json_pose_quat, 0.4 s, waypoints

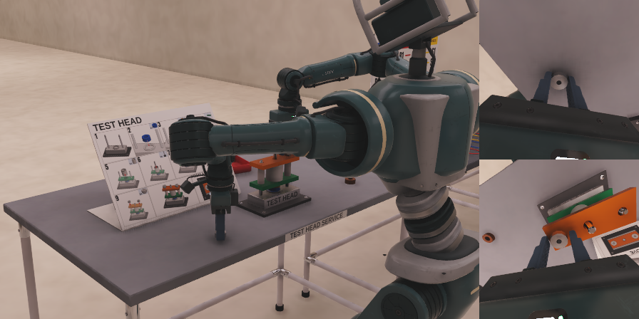R 456 -49 155, 0 0 -100, 20 98 0, 37. L 376 283 17, 0 0 -100, 80 -60 0, 28. Base. Camera -645 1149 628, 71 -64 -30, -67 -74 0
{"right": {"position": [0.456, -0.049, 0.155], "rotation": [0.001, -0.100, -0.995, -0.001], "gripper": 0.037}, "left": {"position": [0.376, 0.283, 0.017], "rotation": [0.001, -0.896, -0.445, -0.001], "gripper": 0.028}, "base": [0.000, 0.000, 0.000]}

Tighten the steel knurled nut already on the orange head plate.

{"right": {"rotation": [0.001, -0.273, -0.962, -0.001], "gripper": 0.000}, "left": {"position": [0.378, 0.281, 0.055], "rotation": [0.001, -0.884, -0.468, -0.001], "gripper": 0.000}}
